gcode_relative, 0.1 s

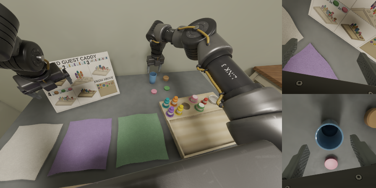R 712 -232 121, 11 0 -99, 2 -100 1, 75. L 482 285 264, 40 28 -87, 57 -82 0, 110. Base. Head -11 49. Camera 127 -15 555, 65 -13 -75, -20 -98 0

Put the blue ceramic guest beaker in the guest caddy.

T1 G91 G1 X1.1 Y-0.2 Z-9.6
